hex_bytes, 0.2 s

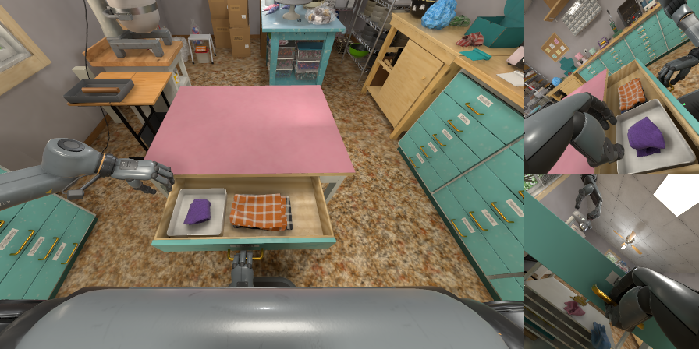R -74 683 117, -1 71 71, -3 -71 71, 0, tips 18 44 120, 24 57 123, 6 58 122, -14 60 120. L -332 491 295, 13 99 3, -95 14 -28, 36, tips 17 -21 124, 26 -73 124, 6 -73 124, -15 -73 121. Base. Head 0 54. Camera 697, 0 81 58, 100 0 0

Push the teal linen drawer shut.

80980980E800800800FFF8078387E47FE7D97EF8007DE7FA8017F27FC800800800800800800A01800800800800800800800800800800800800800800800800800
